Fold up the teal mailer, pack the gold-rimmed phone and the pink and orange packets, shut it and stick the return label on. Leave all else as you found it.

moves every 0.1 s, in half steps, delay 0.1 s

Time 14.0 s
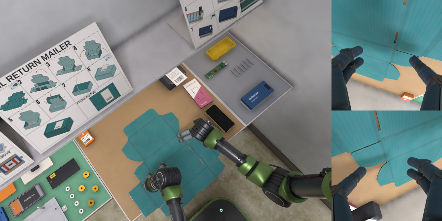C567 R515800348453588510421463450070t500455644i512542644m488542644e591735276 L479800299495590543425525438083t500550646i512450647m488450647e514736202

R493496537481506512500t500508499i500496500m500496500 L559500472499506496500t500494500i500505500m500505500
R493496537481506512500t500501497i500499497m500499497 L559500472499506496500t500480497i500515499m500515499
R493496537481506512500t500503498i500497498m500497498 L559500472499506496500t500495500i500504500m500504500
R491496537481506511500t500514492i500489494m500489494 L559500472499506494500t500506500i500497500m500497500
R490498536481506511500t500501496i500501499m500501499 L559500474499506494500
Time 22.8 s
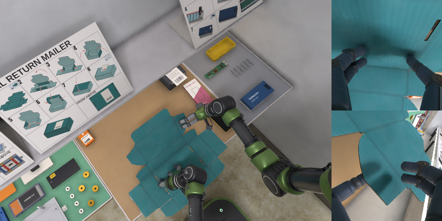C567 R508784356414545475476421443045t500468629i512531630m488531630e591734285 L493811301479591536420505440073t500545645i512455646m488456647e515736209

R569574521499476492500 L497520504468496484500t500498500
R571590485499482496500 L499522504470496486500
R558588462 L498526502476496489500
R536562463 L500524500485496494500i500498502
R516530480502500498500
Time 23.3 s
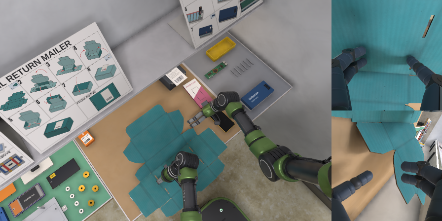C567 R520800360421548463479421443045t500468629i512531630m488531630e590732294 L492812302491598515421502439073t500546645i512455646m488456647e514734222

L499524496
Lt500497501
Li500497502
hold
Lt500498501
R496502501
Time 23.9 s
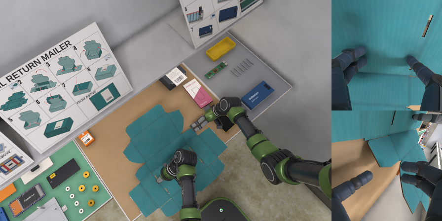C567 R522804357421549463478421442045t500468629i512531630m488531630e591732293 L492812302493599512421502439073t500546646i512455646m488456647e513733224

hold
Li500497503
hold
hold
R483506478 Lt500498500
R468510456
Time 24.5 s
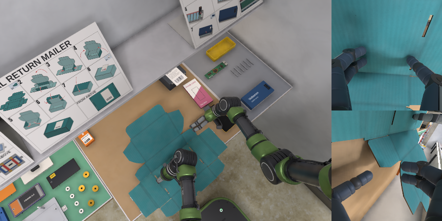C567 R522804357421549463478421442045t500468629i512531630m488531630e591732293 L492812302493599512421502439073t500546646i512455647m488456647e513733224

R467504436499500496500
R481492432497502490500
R499476430496504482500
R507466427493506475500
R496464424492506471500
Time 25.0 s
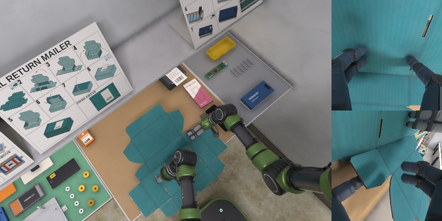C567 R518804345423553463474422443046t500468629i512531630m488531630e593735283 L492812302493599512421502439073t500546646i512455647m488456647e513733223

R476472424490506469500 Li500496502
R451486432486502474500
R434498444483500478500
R425514463482500482500t500501500
R425526481482500484500 Li500496501
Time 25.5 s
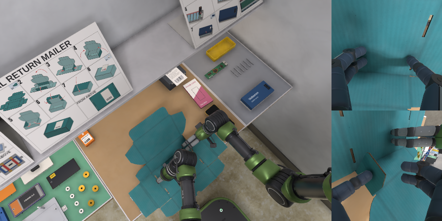C567 R514799331433564462457425449046t500467629i512531630m488531630e594736276 L492812302493599513421502439073t500546646i512455647m488456647e513733224

R433532497482500486500
R446532505485500490500
R467524506491500493500
R489510506t500500501
R527484505503500496500
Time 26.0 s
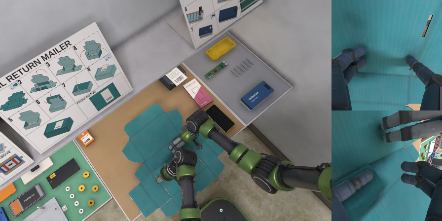C567 R500804328440565454449424459045t500468629i512531630m488531630e582732287 L492812302493599512421502439073t500546645i512455646m488456647e513733224

R561460500505504493500t500499501 Lt500499500i500497502
R587458475501520496500
R600468445498538502500t500499500
R599486423495554511500
R590494414496562515500 Lt500499501
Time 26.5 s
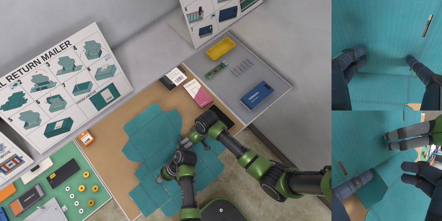C567 R509799327440568458444427461046t500468630i512531630m488531630e592735277 L492812302493599512421502439073t500546645i512455646m488456647e513733224

R576504416496566517500
R562510417498570518500 Lt500499501i500497503
R554516420500570518500
R550516421500570516500
R551516425500566516500 Lt500499501
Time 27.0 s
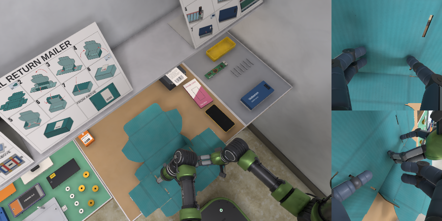C567 R527799308419559495441419493046t500467630i512531630m488531630e618733248 L492812302493599512421502439073t500546646i512455647m488456647e513733224

R547516427500564516500
R542516436500558514500
R535516445500550512500
R530518454500544512500 Li500496501
R521536461499536510500
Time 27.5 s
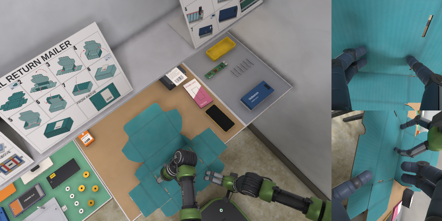C567 R537802294420551532452414517046t500467630i512531630m488531630e645723248 L492812302493599513421502439073t500546646i512455647m488456647e513733224

R506570467501526508500 Lt500499500
R489584481
R472564504
R461530523 Lt500499500
R454508534
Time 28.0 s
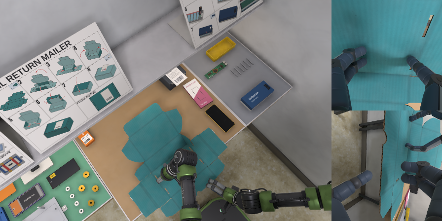C567 R538815288424546546461411524046t500467630i512531630m488531630e645726267 L492812302493599512421502439073t500546646i512455646m488456647e513733224

R458490532 Lt500499500
R473468522
R485448512 Li500496502
R491438509
R488438516t500501499
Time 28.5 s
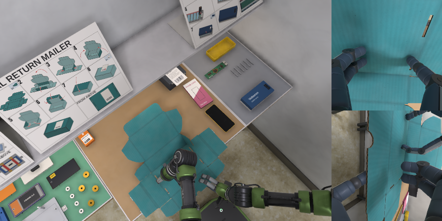C567 R531812293424546546460411524046t500467630i512531630m488531630e640728261 L492812302493599512421502439073t500546645i512455646m488456647e513733224

R479440525
R470446534t500506498
R463456543
R458468550t500508497
R455482554t500509497 Lt500500501
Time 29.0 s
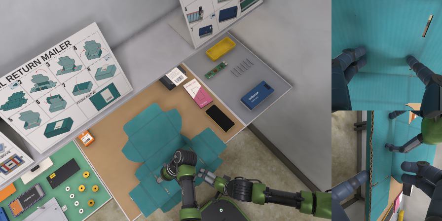C567 R528800298425547546460412524050t500463630i512531630m488531630e640727257 L492812302493599513421502439073t500546645i512455646m488456647e513733224

R455494554 Lt500501500
R458504550t500508498 Lt500501500
R467510539t500506499
R479510525t500504500
R501504504t500502501
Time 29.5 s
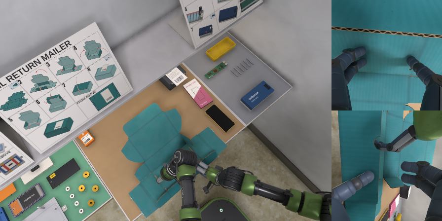C567 R520798307425547546460412524043t500471627i512531630m488531630e630731254 L492812303493599513421502438073t500546645i512455646m488456647e513733224

R534496480500500498500t500500501
R564496467497498494500t500498502 Lt500500501
R587508473492496487500t500496502
R592522494490494483500t500496502
R587536519489492481500t500496501
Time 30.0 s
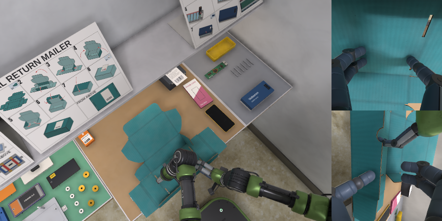C567 R528798305426550545457413525042t500471629i512531630m488531630e636728251 L492812303493599513421502438073t500546645i512455646m488456647e513733224

R579544536489490481500
R573550547489490481500 Li500495502
R558542545490492485500
R536528530
R514512514497498494500
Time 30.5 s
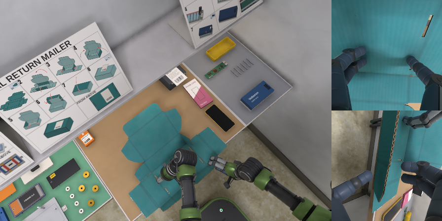C567 R545807311430562536445422528046t500468630i512531630m488531630e628727237 L492812303493599513421502438073t500546646i512455647m488456647e513733224

Lt500501500
hold
hold
hold
hold
R498502502
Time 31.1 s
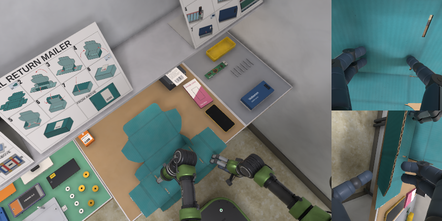C567 R547808313431564534443423529046t500468630i512531630m488531630e626728237 L492812303493599513421502438073t500546645i512455647m488456647e513733224

R499502504
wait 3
R484486520500486500500
R470472536500470500500
R456464546500456500500
R452468536500450500500
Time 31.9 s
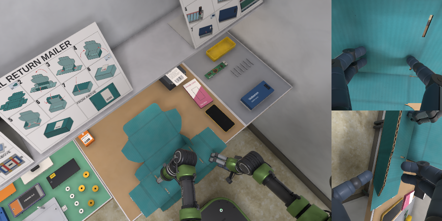C567 R546807315430564532442423526046t500468630i512531630m488531630e622729238 L492812303493599513421502438073t500546645i512455647m488456647e513733224

R449474525500446500500
R447478511500446500500t500501499 Lt500501501
R447482497500446498500
R450486484500446498500
R452490470500446500500
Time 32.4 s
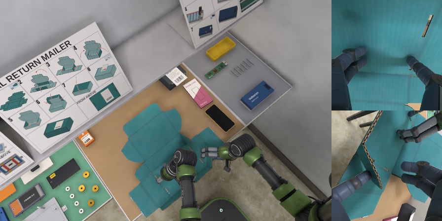C567 R535800319423564501436423501047t500467630i512531630m488531630e613734249 L492812303493599513421502438073t500546646i512455647m488456647e513733224

R457496461500446500500t500502499
R462502455500446500500
R469508450500446500500t500502500 Li500495501
R477514447500450500500 Lt500501500
R485520445500454500500
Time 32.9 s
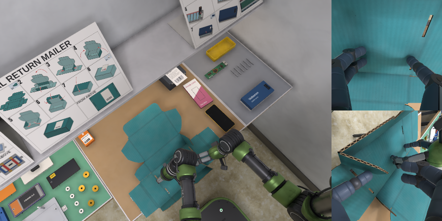C567 R526800311429564471441423475045t500468629i512531630m488531630e609736257 L492812303493599512421502438073t500546646i512455647m488456647e513733224

R493524448500464500500
R498524454498474500500 Lt500502500
R500518470498486500500t500499501 Li500495502
R501508490500496500500
R503488524500518500500 L501520492501500496500
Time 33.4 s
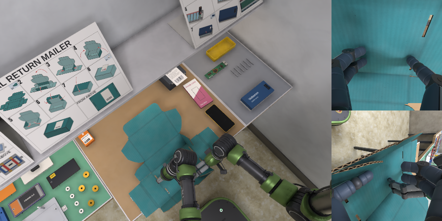C567 R525804300439564454449423461045t500469629i512531630m488531630e609736259 L492812303493599512421502438073t500546645i512455646m488456647e513733224

R507472556500534498500t500504500i500496500m500496500 L499516490507500491500
R522462580501534496500t500512500i500488500m500488500 L498512488510500487500
R534462588505518491500m500488500 L498504486516500480500t500496496i500502498m500504495
R527460581512498480500t500506498i500496499m500496499 L489476481526502466500t500487485i500507496m500512485
R506458566518484471500t500513493i500490496m500490496 L483444474535504455500i500509493m500512485
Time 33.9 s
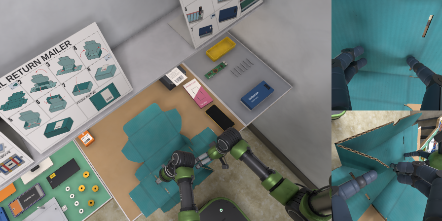C567 R528799311433566465442425469027t500478630i512522630m488522630e608736259 L492811302498599517421509439074t500546644i512452648m488457646e513734220

R475456542524476465500t500501500i500498500m500498500 L477418463542496452500t500495493i500513484m500503493
R452460520529476460500t500504499i500496500m500496500 L483416446538482455500t500499499i500508491m500498500
R438476502533482461500t500495503i500502502m500502502 L492432426533464459500t500490496i500507500m500506498
R431496493540488463500 L501446415525452462500t500498497i500500498m500503497
R429516485544494468500 L508460406522444465500t500495498i500505497m500505499
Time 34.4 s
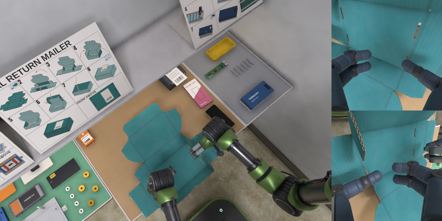C567 R525792321454583469433444452016t500484627i512517629m488517629e599736269 L489799296524589540432544441050t500534632i512467634m488466634e514736199

R431532481547496470500 L510468406518440469500t500504500i500501494m500498499
R445558479541498475500 L514480407519436475500
R459580483533500478500 L517490411518436482500t500503500m500498499
R479592491524502483500 L523504412517434488500
R491592495515502488500 L524514418515432494500
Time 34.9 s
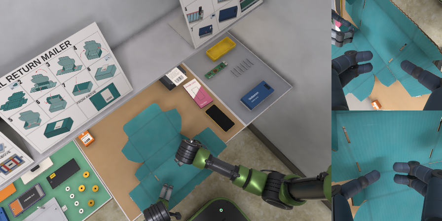C567 R511800318478598498425482436021t500481629i512518630m488518630e588735273 L490791275518574565477567430045t500532629i512469631m488469631e527733176

R500574498507500493500 L523528430514434498500
R502556500504500498500 L517540447514442500500
R502542500 L505556479510458501500
R502536500 L493566507508472501500
R500528498 L485572528506482501500
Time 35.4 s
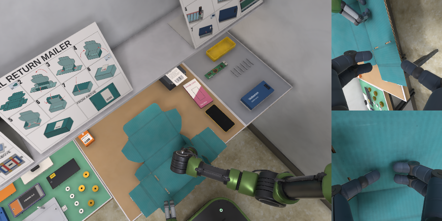C567 R510816318484599505424491436020t500481628i512518630m488518630e582734274 L494797262488567574510575434046t500532629i512469631m488469631e534725157

R500524498t500498503 L484570534504488499500
Rt500499503i500498501m500498500 L487548528
Rt500503501i500495499m500495498 L492524515
Rt500508498i500492498m500492496 L497508504500500500500
Rt500508497i500491497m500492496
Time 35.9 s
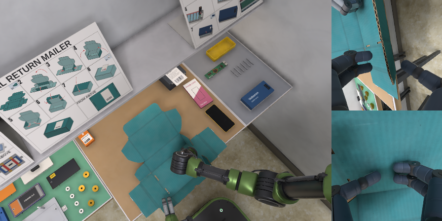C567 R510816318484599506424491436019t500482625i512519629m488518630e582734274 L491809267481564574516577438046t500532629i512469631m488469631e529728163

Rt500504500i500495500m500496498
Rt500498504i500500503m500501501 L499496504500502500500
Rt500495506i500503505m500504503 L490480517500514500500
Rt500493506i500504505m500505503 L482464535500528500500
Rm500504502 L478456547500540500500
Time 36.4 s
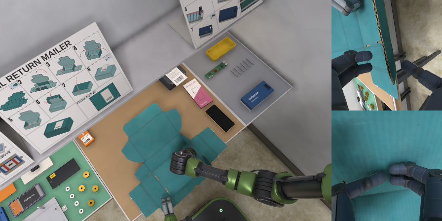C567 R509817318484599505424491436004t500491622i512512625m488512628e581734274 L490809268483564575515577438046t500532629i512469631m488469631e530728164

Rt500492506i500505505m500504502 L484458550498548500500
Rt500491506 L495466551500552500500
Rm500504502 L506472550500554500500
L518478548500554500500t500498500
Rt500491506i500506505 L530482545500554500500
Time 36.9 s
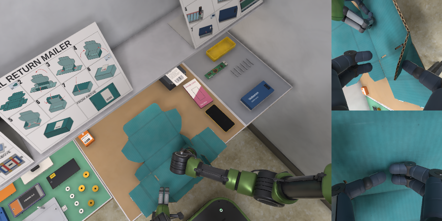C567 R509817318483598505424490436006t500490623i512512626m488515629e581734274 L488801278509564576493577436047t500533630i512469631m488469631e529732175

L541488539500552500500
L549494532500552500500
L552502526500552500500
Rt500491506 L555510519498554500500t500498499
L556518513498550500500
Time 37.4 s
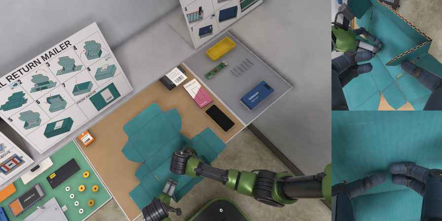C567 R509817318483598505424491436006t500490623i512512626m488515629e581734274 L497798285537564567469577444046t500533630i512469631m488469631e523735183

L555524507500546500500
L550528500500536500500
L544528494500526500500
L529520494t500501501
L510506497500504500500
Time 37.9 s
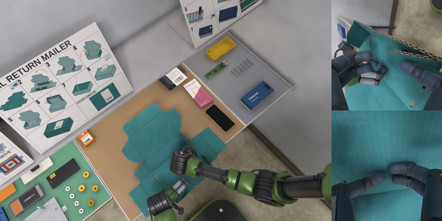C567 R509817318483598505424491436007t500490623i512512626m488515629e581734274 L508802286555565553453576456044t500531629i512469631m488469631e519736188

L476482499500488500500
L440462504500476498500t500502501
L404462506502474498500
L384474507504482498500t500501500
L370490509506492499500
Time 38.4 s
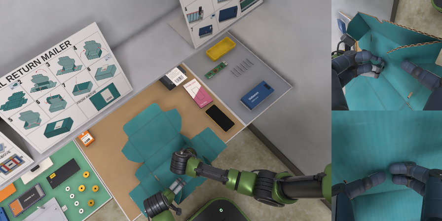C567 R509817318483598505424491436007t500490623i512512626m488515629e581734274 L504800286553564555455577454046t500532630i512469631m488469631e520736188

L370500509508500501500
L382506509517508506500
L400510507526514513500
L420512506533518518500
L432514507535520522500
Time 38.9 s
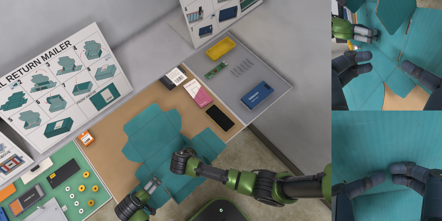C567 R509817318484599505424491436007t500490623i512512626m488515629e582734274 L476799288552559562455581461046t500532630i512469631m488469631e514736199

L433516515537520523500
L429522527535518522500
L424530554524512515500
L434534579
L474530582
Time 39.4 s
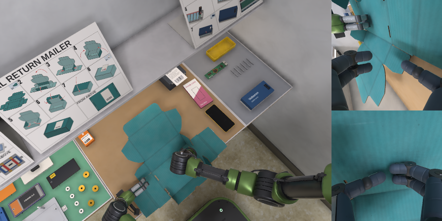C567 R509817318483598505424491436007t500490623i512512626m488515629e581734274 L460803292554549568440579489046t500532630i512469631m488469631e506736206

L519520568
L551500538494498503500
L560480512488496502500
L563462492480494501500
L565454486474494499500
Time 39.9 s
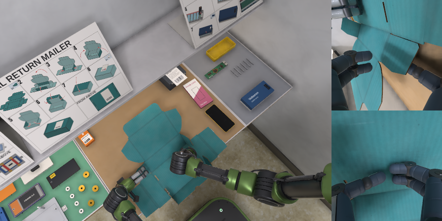C567 R509817318484599505424491436007t500490623i512512626m488515629e582734274 L461807305553550568439579490046t500532630i512469631m488469631e501735212

L572456497469494498500
L576466514469496498500t500499500
L577482536471498494500
L569498552474500489500t500498499
L554514562478500485500
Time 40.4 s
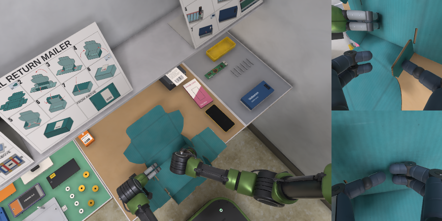C567 R509817318484599505424491436007t500490623i512512626m488515629e581734274 L477798305551564558441575470047t500533630i512469631m488469631e507736208

L538528564482500484500
L522536558484500486500
L510536547489500489500t500499500
L504524530
L502512514496500499500t500500501
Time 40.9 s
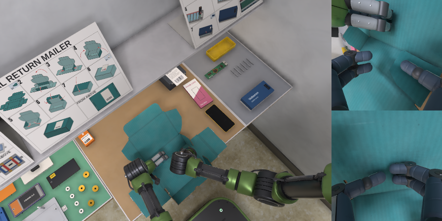C567 R509817318484599505424491436007t500490623i512512626m488516629e581734274 L485804317557566549448576460045t500531629i512469631m488469631e501732224

hold
hold
Lt500502501
L500498498t500506504i500497503m500497503
L491480477495498505500t500516516i500488514m500488514
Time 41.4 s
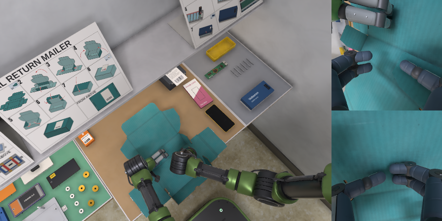C567 R509817318483598505424491436007t500490623i512512626m488516629e581734274 L485805319558566548449575458044t500530629i512469631m488469631e500731226

L481458450491496509500t500522517i500482515m500482515
L476444422491492511500t500531512i500480510m500480510
L476440406493488507500t500530503i500477504m500477504
L476442406492478497500t500524499i500479502m500479502
L477446414490468485500t500513498
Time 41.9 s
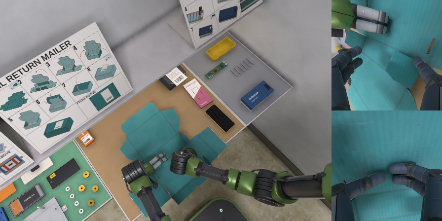C567 R509817318483599505424491436007t500490623i512512626m488516629e582734274 L482799310553571547447571454094t500559647i512448646m488447646e504734216

L477456434486462474500t500504499i500491499m500491499
L480464452485458466500t500499500
L482472470483458462500t500499500
L485478480483456462500
L489484489481458464500i500499500m500499500
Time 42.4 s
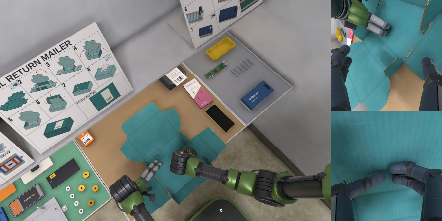C567 R509817318484599505424491436007t500490623i512512626m488516629e581734274 L476788295551567555475572435126t500575646i512427646m488427647e506736209

L492490497481456464500
L497496506481456466500
L500502514483456466500
L505506522482456468500
L506510528481456466500
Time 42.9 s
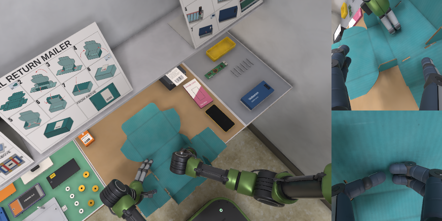C567 R509817318484599505424491436007t500490623i512512626m488516629e581734274 L474786294549562562513565425126t500575646i512426646m488426646e503735210

L508514533480456466500
L509516535480456466500
L511516535477456465500
L511516535475456465500
L511516537475456465500
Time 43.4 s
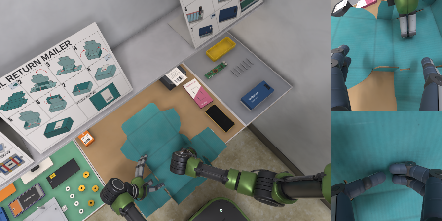C567 R509817318484599505424491436007t500490623i512512626m488516629e581734274 L475789301541560568555543429126t500575646i512426646m488426646e501734213

L511516537477456465500
L511516537478456467500
L511514537480456466500
L511516537478456467500
L510516533480458468500
